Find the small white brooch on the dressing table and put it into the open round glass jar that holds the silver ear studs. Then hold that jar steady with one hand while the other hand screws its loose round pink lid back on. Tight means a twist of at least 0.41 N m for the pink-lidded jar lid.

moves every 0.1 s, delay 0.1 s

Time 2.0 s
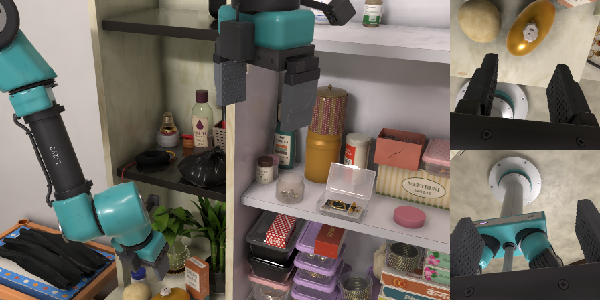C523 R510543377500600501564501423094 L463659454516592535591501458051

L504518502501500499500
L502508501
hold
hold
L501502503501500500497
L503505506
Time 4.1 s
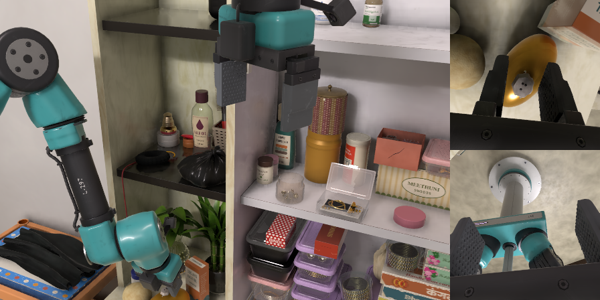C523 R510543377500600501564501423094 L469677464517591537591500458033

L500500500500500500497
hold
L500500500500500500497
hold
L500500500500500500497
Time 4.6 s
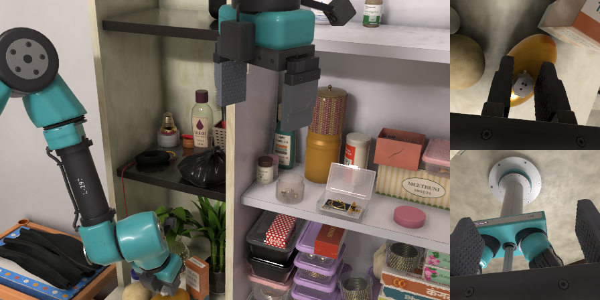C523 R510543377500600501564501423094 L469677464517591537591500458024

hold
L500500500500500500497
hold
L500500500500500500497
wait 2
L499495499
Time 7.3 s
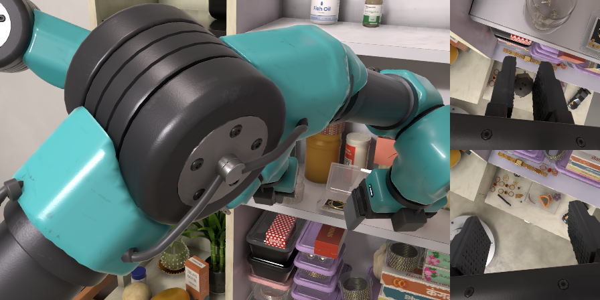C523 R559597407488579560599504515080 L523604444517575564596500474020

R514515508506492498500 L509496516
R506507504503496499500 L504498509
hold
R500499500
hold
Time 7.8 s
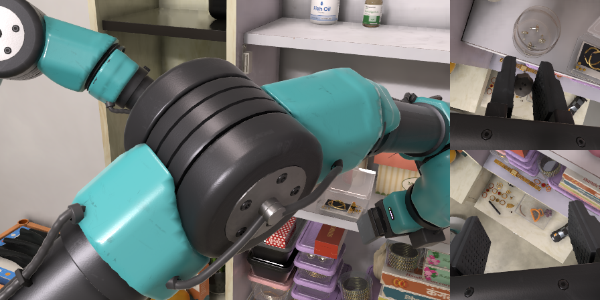C523 R565602410483574565597500526080 L526602449517574565596501474020

L500500500
L502499505500500499500
L505499511
L509499518
L511499524
L511500524
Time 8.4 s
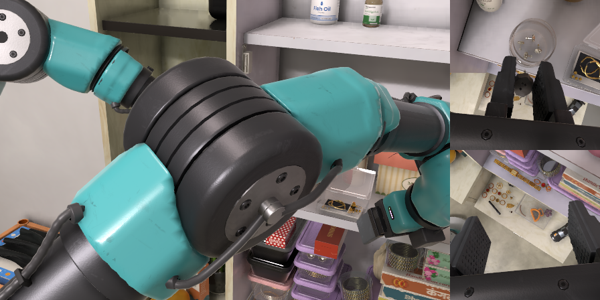C523 R565602410483574565597500525080 L528602454518574565596500474020

L510501521
L507502515
L504501509
L502501503
hold
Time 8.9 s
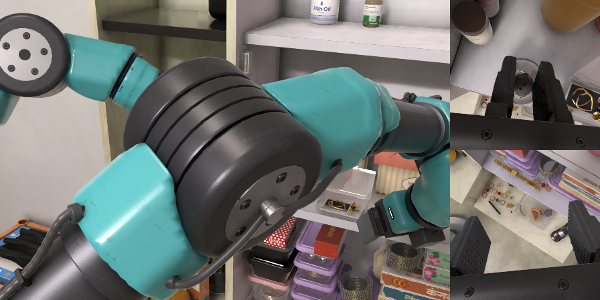C523 R565602410483574565597500525080 L533602464518574565596500474020

L500500500
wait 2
L501502502
L501503503500499500500
L501505502
L501506500
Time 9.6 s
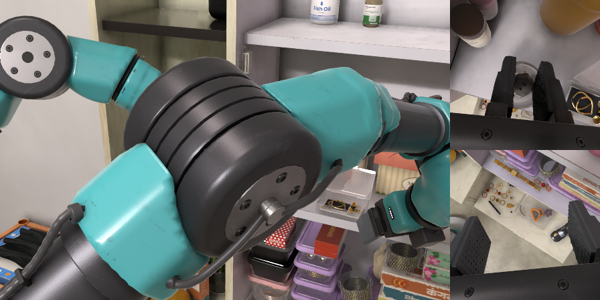C523 R565602410483574565597500525080 L533603465517574565597500474020

L500504500
hold
hold
hold
L500500500500500500506
hold
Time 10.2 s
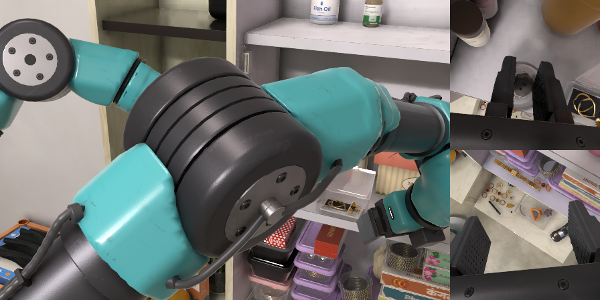C523 R565602410483574565597500525080 L533605465517574565597500474020

hold
hold
L500500500500500500497
hold
L500500500500500500497
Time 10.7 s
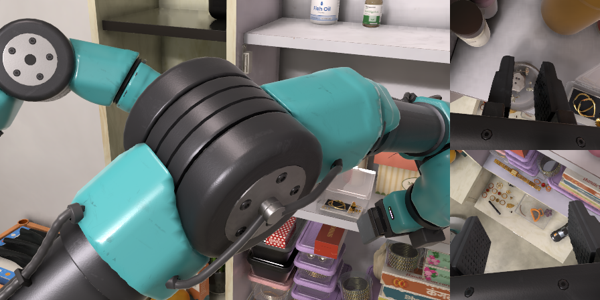C523 R565602410483574565597500525080 L533605465517574565597500474020

L500500500500500500496
hold
hold
R499500501 L500498500
R498500502 L500495499
R497500504 L498492497
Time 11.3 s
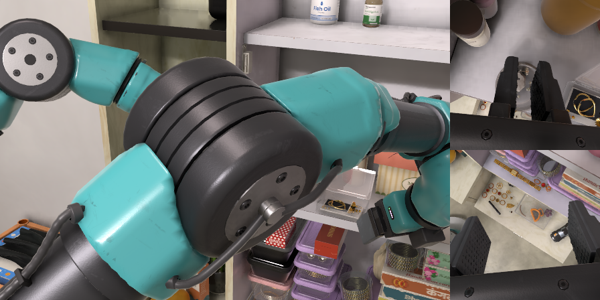C523 R564602410483574565597500525080 L533604465517574565597500474016

R496501505 L496490492
R495501506 L492491483500501500500
R495500506 L487492474501503500500
R494500507 L481490466502507499500
R492501508500501500497 L477488462502510499503
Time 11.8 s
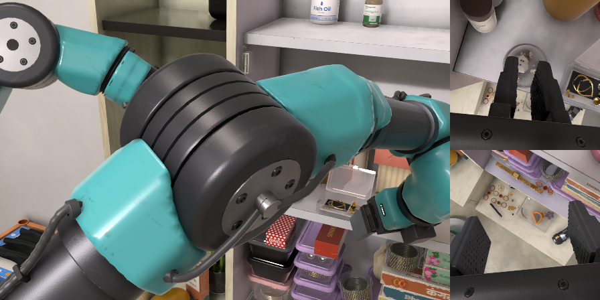C523 R562602413483574565597500525080 L530600457519574565596500472016

R484502512500504500500 L472487461503513501500
R477502517500508500496 L468491467502515504508
R468502524500512500500 L460504482497513511500
R462503528500515500500 L451518498492512520505
R460502529500516500500 L446529510487511526500
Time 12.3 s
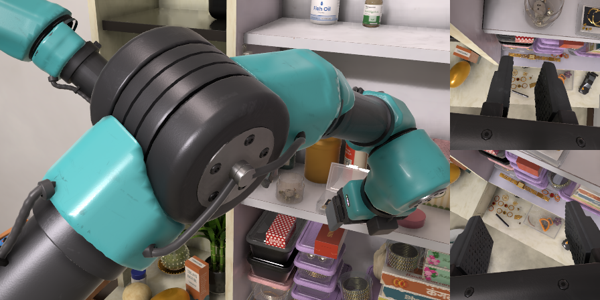C523 R552603421491574566599500514075 L513596440529574561587507451025

R460502529500516500500 L441535513483511529505
R465503530500514499500 L440536507479514528500
R472504532500512499497 L440533499475516525506
R484504534500508500500 L443529490472517520500
R495504532500504500500 L448524483470518514500
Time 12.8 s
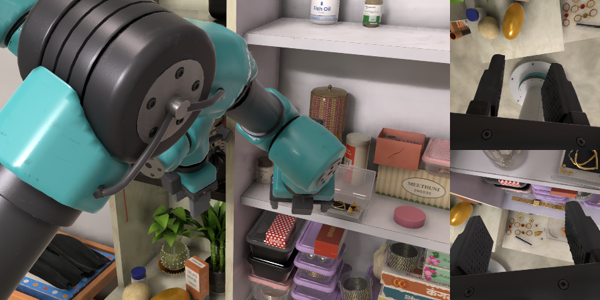C523 R532605438509574566599500486072 L481613443498596528562523425041

R501503525 L454519477469518509500
R502502517 L462514475470516504500
R502501509 L473508479476513501500
L483504485483508499503
L493502492491504499500
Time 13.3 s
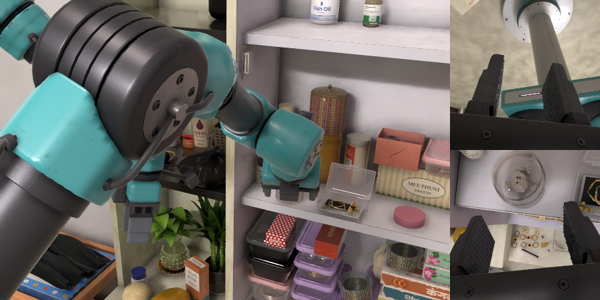C523 R531606450512575566599500483072 L458622432486597479533485407041

hold
hold
hold
hold
hold
R500500502 L495499493494503498505
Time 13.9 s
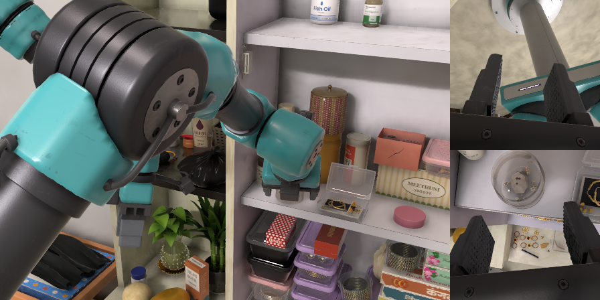C523 R531606450512574566599500483072 L456623430486595472530477407044

R500501504 L490498484487506494510
R500502506 L487496473478509487500
R501502507 L487492465472512480506
R501501509 L491485464472511473500
R502501509 L498480466474508469505
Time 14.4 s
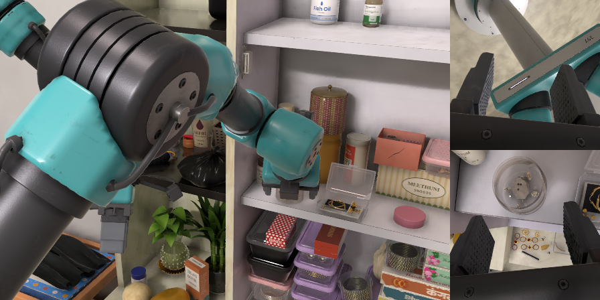C523 R532607452511574566599500483072 L451621419497584445510446416060

R501502509 L505475472479505466500
R501502509 L511471478483501462506
R501501508501501500500 L516466485487496459500
R502502508 L520464494492492459500
R501501509500500500496 L522463503498488459505
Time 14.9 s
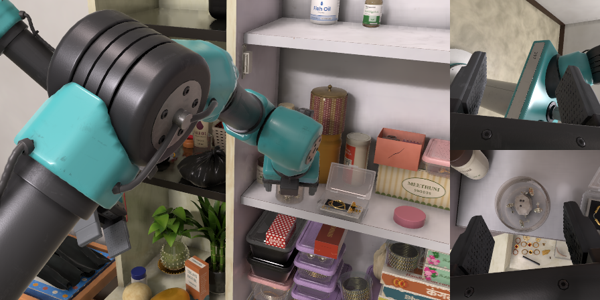C523 R532608457512574566598500482072 L455607404538546420460431440071

R501502509 L524462513503483460500
R501502509 L524461520507479462504
R502502509 L523461530512475464500
R501502510 L520464537515473468500
R501502508 L514472533513477477500
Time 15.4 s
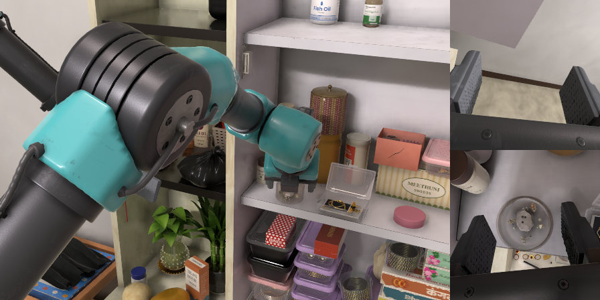C523 R533609462512574566598500482068 L468586413582507444447475419080

R501501506500500500495 L509482525509483486500
L504491514505490493500
hold
R500501500500500500495
hold
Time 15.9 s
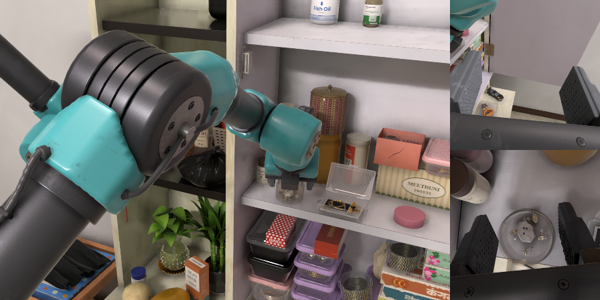C523 R534609465512574566598500482063 L472577424594492467467500405080

R500500500500500500495
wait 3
R500500500500500500495
hold
hold
R499497498
R499495495
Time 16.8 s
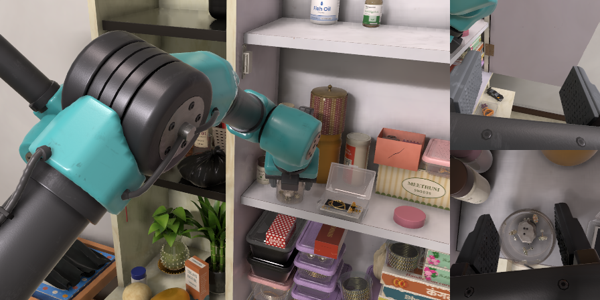C523 R534610465512574566598500482056 L472577424594492467467499405080

R497492488
R495489481
R492485474
R487484469
R481480466
